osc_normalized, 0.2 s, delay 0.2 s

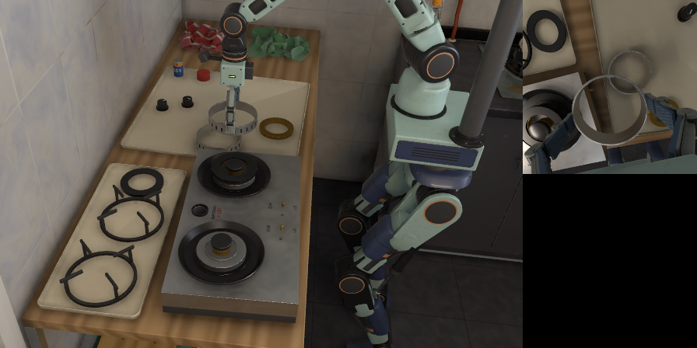R 525 83 947, 0 0 -100, 10 -100 0, 132. Base. Camera 302 1352 1785, 8 -78 -62, -99 -14 5

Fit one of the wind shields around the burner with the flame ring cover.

[-0.071, 0.315, 0.016, 0.000, 0.000, 0.000, -0.81, 0.000, 0.000, 0.000]
